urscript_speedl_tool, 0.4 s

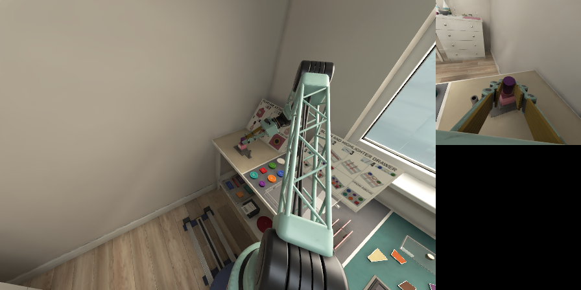R 205 724 904, -84 54 -9, -11 0 99, 33. Camera 824, 0 65 76, 100 0 0

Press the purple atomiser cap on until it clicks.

speedl(in_tool([0.013, 0.000, -0.011, 0.00, 0.00, 0.00]), a=5)
rq_move(172)
